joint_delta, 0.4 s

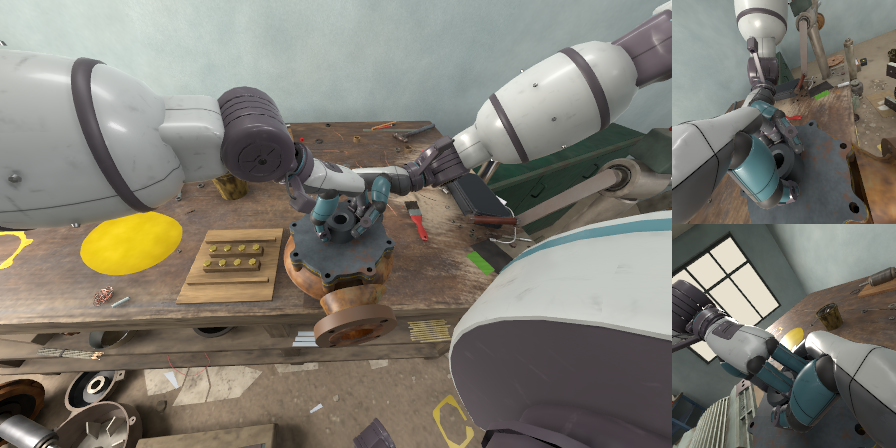R joints 23 117 -33 133 -145 -36 -68, 443 -256 217, -25 89 -39, 96 26 -2, 57, tips 19 20 153, 29 97 155, 5 98 155. L joints 128 15 -96 120 85 -46 20, 442 -250 206, -1 -1 -100, 1 100 -1, 54, tips 22 -21 153, 31 -96 155, 5 -95 154. Torso joints 426. Base. Head -38 48. Camera 203 -50 557, 52 -42 -74, -62 -78 0

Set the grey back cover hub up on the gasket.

R500501500500499498500503t500499500i500502500m500501500 L500500501500503500497503t500501500i500498500m500498500 B500500500
